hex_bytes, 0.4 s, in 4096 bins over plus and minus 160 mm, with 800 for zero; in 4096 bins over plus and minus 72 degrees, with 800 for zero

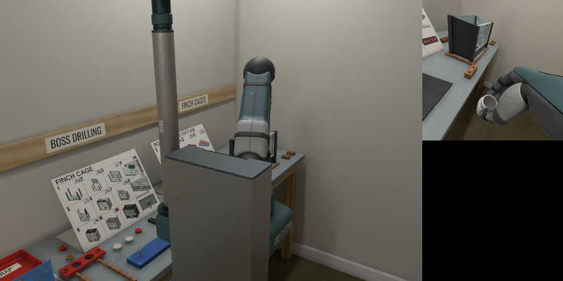R 181 648 1382, -30 92 25, 64 0 77, 28, tips 15 25 124, 21 67 125, 4 68 125. Base. Camera 798, -1 31 95, 100 2 0

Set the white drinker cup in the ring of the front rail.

800800800800800800DD1800800800800800800800800800E7D821843
